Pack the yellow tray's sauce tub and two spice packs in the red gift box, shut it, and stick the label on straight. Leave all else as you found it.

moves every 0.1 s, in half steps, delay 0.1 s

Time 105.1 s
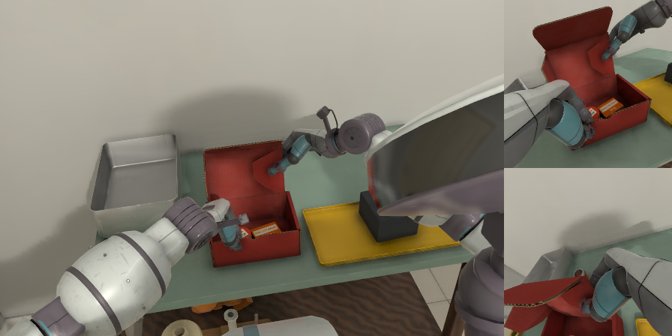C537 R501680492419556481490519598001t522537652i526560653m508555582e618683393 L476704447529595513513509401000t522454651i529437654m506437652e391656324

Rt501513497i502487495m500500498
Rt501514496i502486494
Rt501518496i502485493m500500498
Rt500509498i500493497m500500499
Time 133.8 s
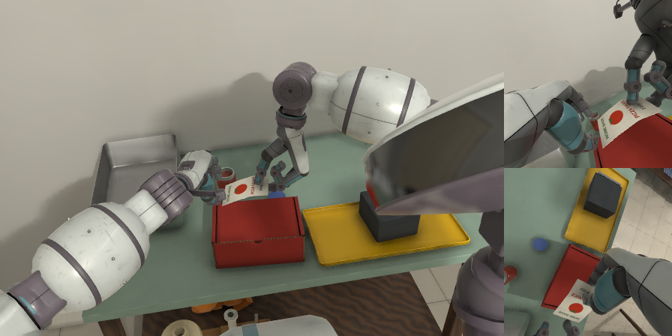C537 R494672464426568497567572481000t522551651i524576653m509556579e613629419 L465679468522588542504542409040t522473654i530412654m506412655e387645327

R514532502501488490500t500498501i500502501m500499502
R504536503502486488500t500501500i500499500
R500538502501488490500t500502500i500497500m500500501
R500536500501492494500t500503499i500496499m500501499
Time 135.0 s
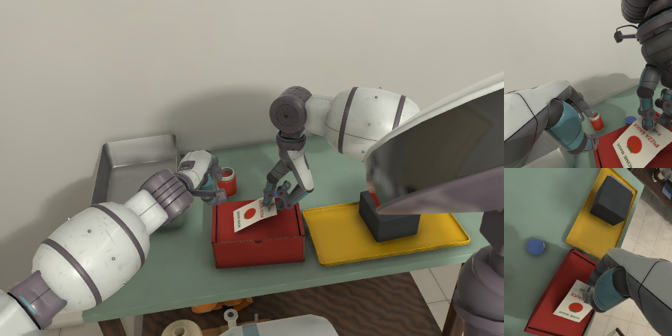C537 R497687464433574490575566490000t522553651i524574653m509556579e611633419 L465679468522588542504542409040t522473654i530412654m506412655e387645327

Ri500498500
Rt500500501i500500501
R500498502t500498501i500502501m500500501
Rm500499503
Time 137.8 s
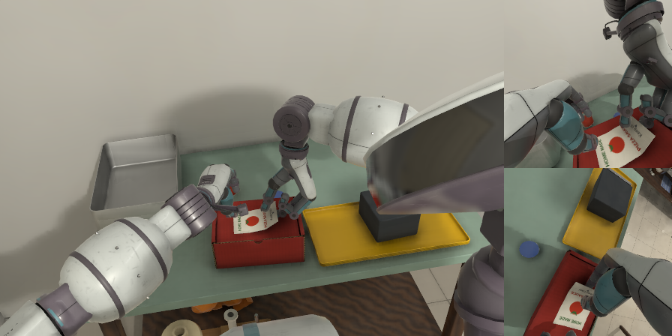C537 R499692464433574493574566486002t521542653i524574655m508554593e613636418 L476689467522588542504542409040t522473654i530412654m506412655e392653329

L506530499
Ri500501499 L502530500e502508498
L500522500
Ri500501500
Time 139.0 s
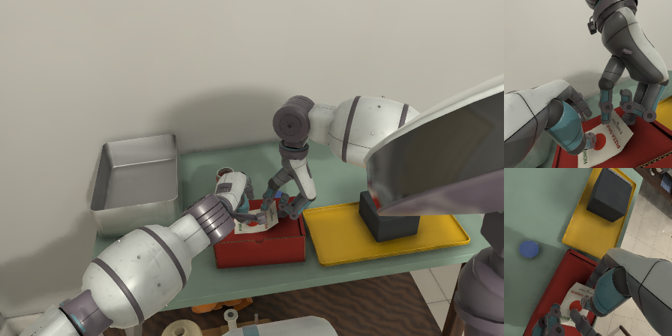C537 R498692463433574493574566486003t521542653i524575655m508554593e613636418 L484695467522588542504542409036t520468652i530412654m506412655e396660333

L524514501t504512502
L514514502t503512502
Lt504513502
hold
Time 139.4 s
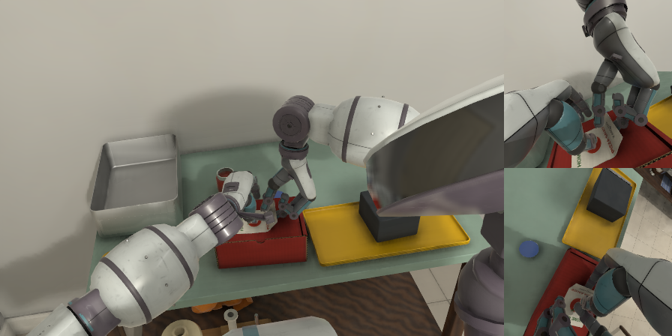C537 R498692463433574493574566486003t521542653i524575655m508554593e613636418 L488694467522588542504542409038t520470652i530412654m506412655e398662335

Lt504513502
Ri499499500
L506516501t504514502
R504502503
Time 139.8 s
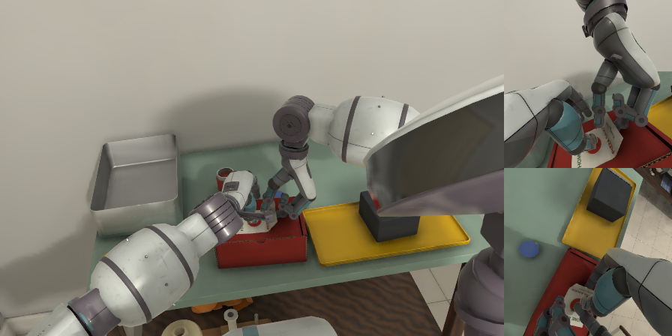C537 R498692463433574493574566486003t521542653i524575655m508554593e613636418 L488694467522588542503542409038t520470653i530412654m506412655e398661335

R514500504 Lt505514502
R520500503 Lt505515502
R524496503
R524496503
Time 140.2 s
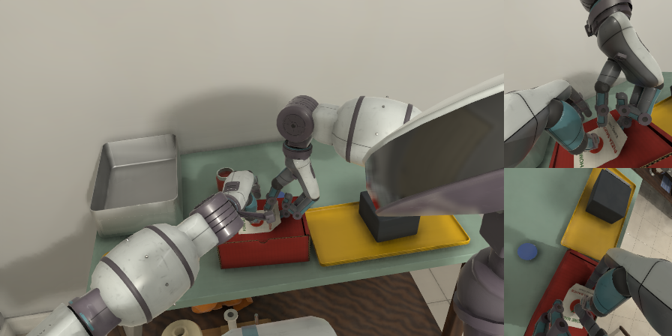C537 R501692463433574493574566486003t521542653i524576655m508554593e614637417 L488694467522588542503542409039t525472653i530412654m506412655e398662335

R526494505 Lt498514502
R526492503i500497499e522490499 Lt494514501
R528490504e522488499 Lt492513501
R524490505e520490499 Lt490512501
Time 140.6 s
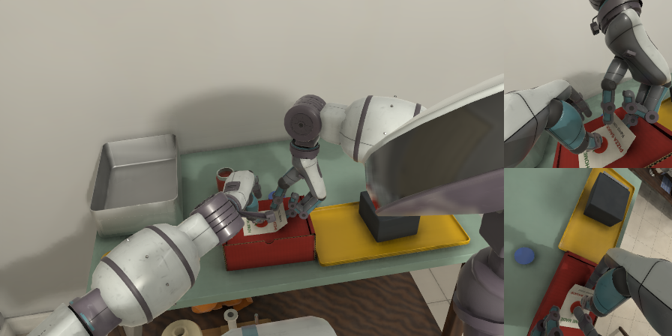C537 R504692463433574493574566486004t521542653i523577656m508554593e618637417 L489694467523588541504542409042t530474654i530412654m506412655e398662335

Lt488510501
Ri500498499 Lt488509500
Lt488509500
R503500504 Lt487508499
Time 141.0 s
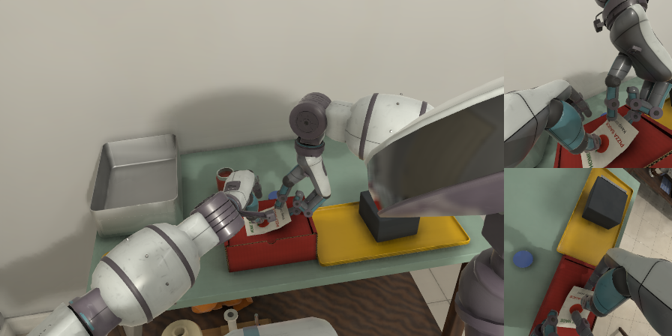C537 R507690463433574493574566486002t521542653i524574655m508554593e621636417 L489693466524588541504541409043t526475654i530412654m506412655e398662335

Lt487508499
R503500504501500496500 Lt486507499
R501500504501500492500i499500499
R497500504502498484500i499501500 Lt488507499
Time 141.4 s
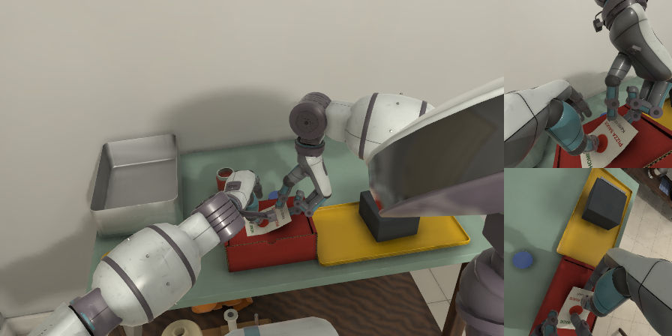C537 R507690463434575494575565486002t521542653i524573655m508554593e620635417 L489694466523588541504541409042t522474653i530412654m506412655e399662335

R496500503503496476500
R494502503504494470500 Lt489507500
R492504501505494466500 Lt491507500
R490506501505494464500i500501500
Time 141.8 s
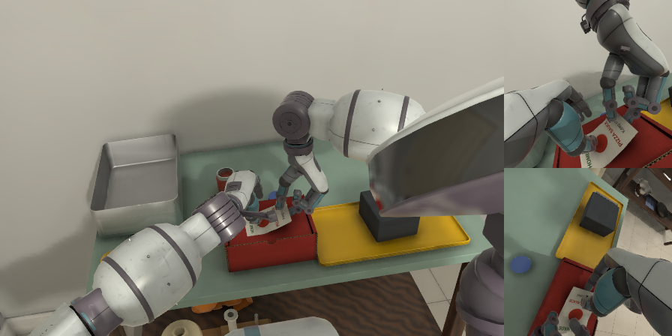C537 R507691464445583494583554489002t521542653i524574655m508554593e613631419 L489694466523588541504541409041t520473653i530412654m506412655e399662335

R490506501507494463500e426458512
R490506501507494463500e426444510 Lt492507500
R492504501507494463500e424436508
R494504501507496467500e429440505 Lt492506501
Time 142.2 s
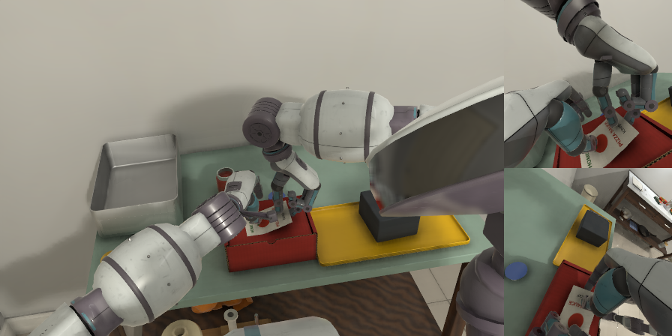C537 R507692463470595496595530496003t521542653i524575655m508554593e599623421 L489694466523588541504541409041t520473653i530412654m506412655e399662335

R496506501506496473500e437454502 Lt493506501
R498504502505496478500
R504504503504498484500e472478498
R507506505501500490500e488478498 Lt493507500
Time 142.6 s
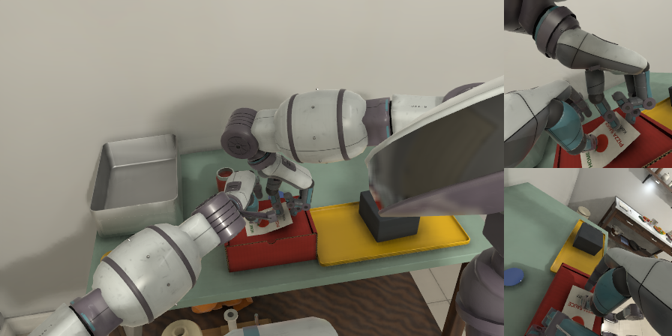C537 R507692463488599499599512499003t521542653i524575655m508554593e587614421 L489694466523588541504541409040t520472654i530412654m506412655e399662335

R509504507501500494500e490476501
R507504505501500496500e494484501 Lt494507500
hold
hold
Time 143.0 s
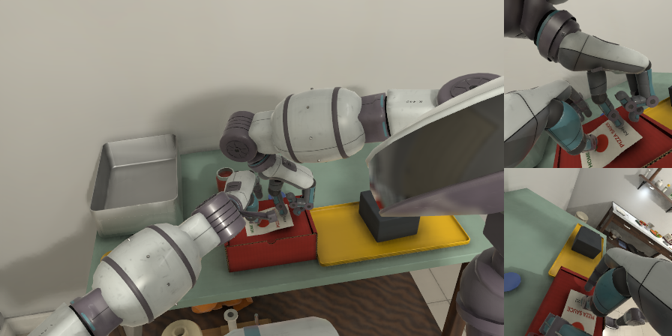C537 R509693464492600500600508499003t521542653i524575655m508554593e585610421 L489694466523588541504541409040t520472653i530412654m506412655e399662335

Lt494507500
hold
hold
Lt495507500
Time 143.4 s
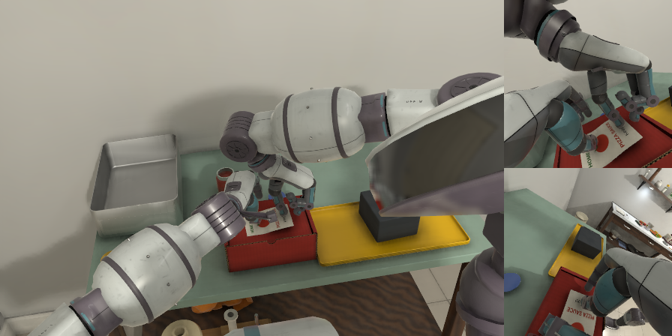C537 R509693464492600500600508499003t521542653i524575655m508554593e585609421 L489694466523588541504541409040t521473653i530412654m506412655e399662335

R499506504
hold
Lt495506501
hold
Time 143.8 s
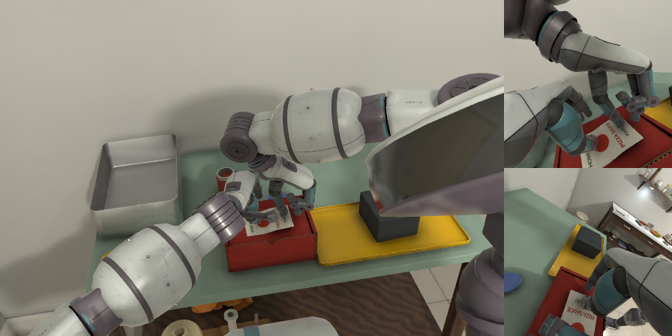C537 R509693464492600500600508499003t521542653i524575655m508554593e585610421 L489694466523588541504541409041t521473653i530412654m506412655e399662335

hold
R505488505
R515472506t500497500i499503500 L497518506
R530460504500500502500t500494500i499506500e538462503 L506516503
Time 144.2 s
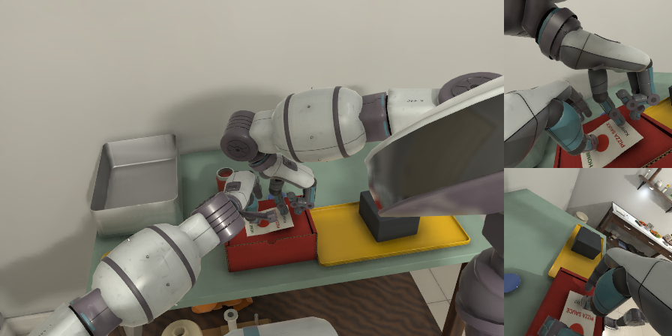C537 R510692464492600500600508499003t521542653i524575655m508554593e585609421 L489694466523588541504541409040t521472653i530412654m506412655e399662335

R543458498497500508500t501491500i499509500e558440502 L518514502
R564454490496500516500t501489500i499511500e593422498 L530514502
R581452483495500524500t500488500i498511500e624424492 L536514503t500506501
R596454479494500527500t500488500i499511500e645446485 L544514504t505506501
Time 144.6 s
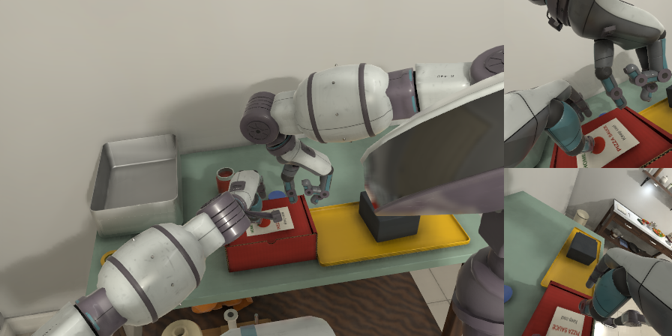C537 R518683463487599500599513499016t522533653i523583655m508554593e597598422 L491694466522588541504541409040t514472653i530412654m506412655e400663336

R600454477494500529500t500488500i499511500e655470476 L552514507t507507501
R600454477494500529500e662488465 L551514509t507507501
R596454477494500529500e655494456 L547512508t506507501
R588458475494500527500e638498452 L541510508t506506501
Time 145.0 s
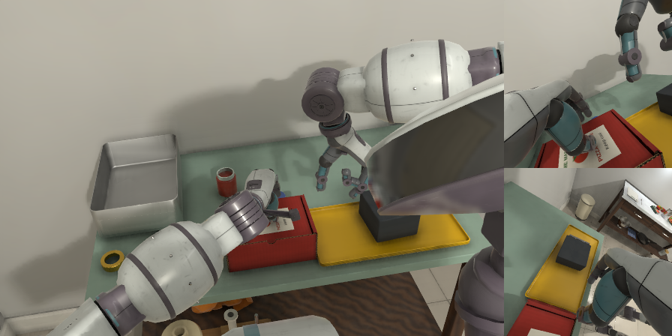C537 R539672457465594498594535499037t521518653i522597655m508554593e628590417 L501694467522588541503542409040t518472653i530412654m506412655e405666341

R578462478495500524500e618500451 L537512507
R560472486496500518500e588504459 L526512505t505506502
R542482491496498512500e559504470 L512508502t504509501i500497500m500497500e505502505
R519492496497498506500 L502490500t504513501i500494500m500494500
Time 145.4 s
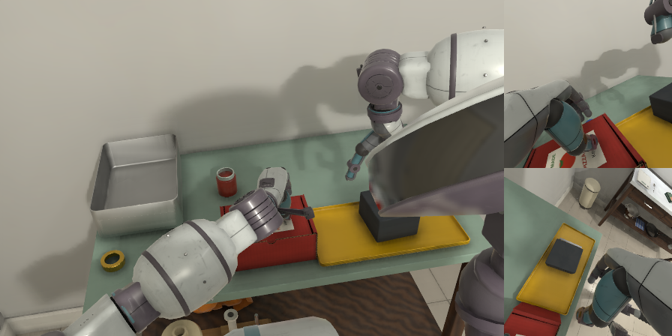C537 R553664453451587496587549498038t521518653i522598655m508554593e653590408 L508694468522588541503542409040t521472653i530412654m506412655e409669345

L496470501t503519501i500491500m500491500
R500504500498500500500 L487454492t499510500i500493500m500492500
R500502500 L474444484t497500499
L456442470t497495499m500498500
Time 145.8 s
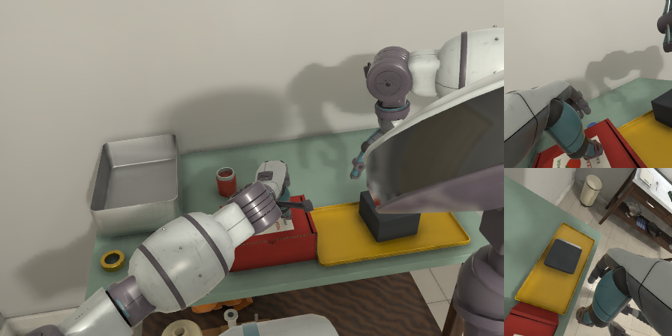C537 R554664452450586495586550498038t521518653i522598655m508554593e657590406 L507689468522588542504542409064t525488654i530403654m506403655e408666346

L439446458e441448456
L430446452
L428446452
R500500500 L430446452
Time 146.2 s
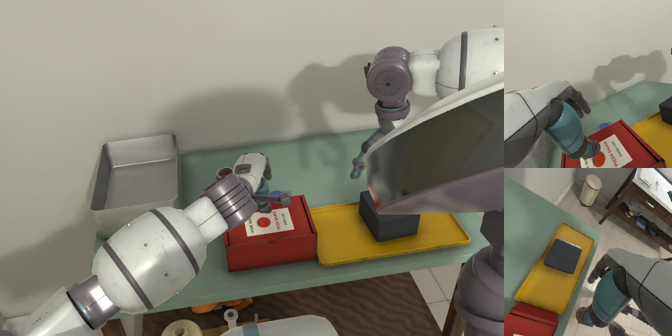C537 R554664452450586494586550498038t521518653i522598655m508554593e657590406 L495677460522588542504542410061t522483653i530402654m506401655e397657337

L429446454
L435450457e452436439
L443456462
L457468472
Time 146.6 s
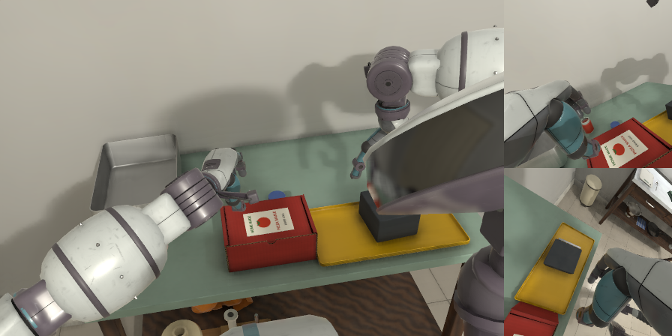C537 R554664452450586494586550498038t521518653i522598655m508554593e657590406 L480665450522588542504542410061t522483653i530402654m506401655e386645324

L470478480
L485490490
hold
hold
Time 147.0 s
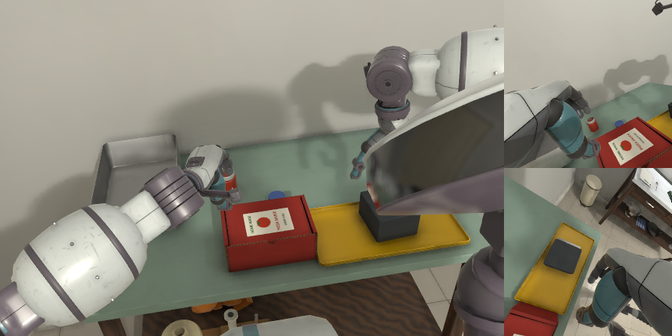C537 R554664452450586495586550498038t521518653i522598655m508554593e657590406 L475661446522588542504542409061t522483653i530402654m506401655e382639317

L500502502
hold
hold
R500498498
hold
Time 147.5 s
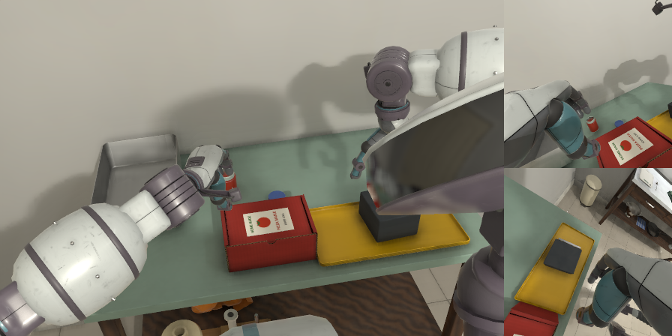C537 R554664452450586495587550498038t521518653i522598655m508554593e657590406 L474661446522588542504542409061t522483653i530402654m506401655e382639317

R500498498
hold
hold
hold
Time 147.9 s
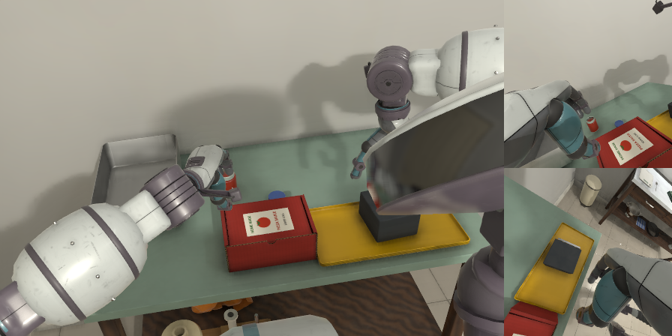C537 R554663452450586495587550498038t521518653i522598655m508554593e657590406 L475661446522588542504542409061t522483653i530402654m506401655e382639317

hold
hold
hold
hold
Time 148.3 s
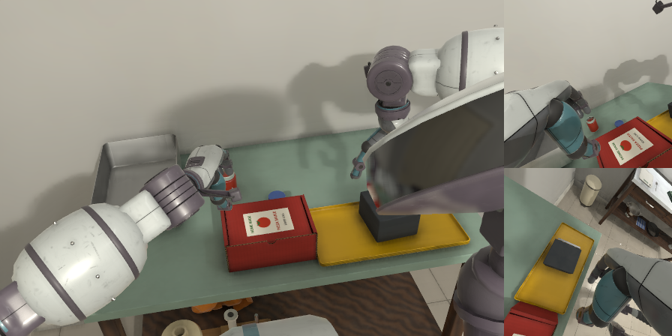C537 R554663452450586495587550498038t521518653i522598655m508554593e657590406 L475661446522588542504542409061t522483653i530402654m506401655e382639317

done
